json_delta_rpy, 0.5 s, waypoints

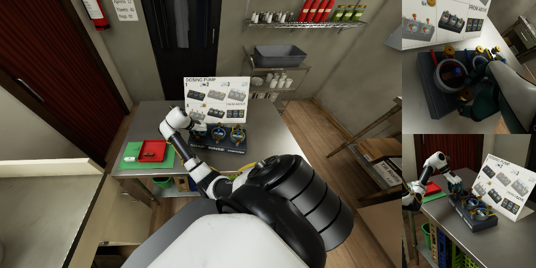R 427 -346 105, 1 0 -100, -14 -99 0, 42, tips 15 18 124, 24 75 125, 7 75 125, -10 40 66, -21 39 59. Base. Head -40 50. Camera 51 -53 683, 49 -41 -77, -64 -77 0

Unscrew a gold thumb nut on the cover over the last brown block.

{"arm": {"rotation": {"roll": 0.0, "pitch": 0.1, "yaw": 0.6}, "grip": 0.07, "thumb": {"thumb_x": 0.5, "thumb_y": 18.7, "thumb_z": -2.5}, "index": {"index_x": -1.2, "index_y": -15.8, "index_z": -1.6}, "middle": {"middle_x": -0.4, "middle_y": -15.3, "middle_z": -2.0}, "ring": {"ring_x": 0.0, "ring_y": -0.1, "ring_z": -0.1}, "little": {"little_x": 0.1, "little_y": 0.0, "little_z": -0.9}}, "head": {"pan": 0.7, "tilt": 0.1}}
